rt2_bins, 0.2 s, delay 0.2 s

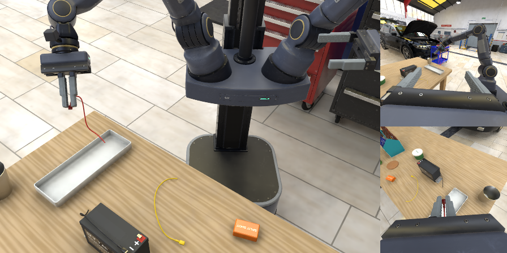R 524 -504 237, 70 11 -71, 16 -99 0, 9. L 453 121 353, -4 -100 -7, -100 4 0, 110. Camera 1191 -189 779, -74 -2 -68, -3 100 0

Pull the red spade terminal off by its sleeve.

0 136 124 108 128 128 127 254 128 128 128 128 128 128 0
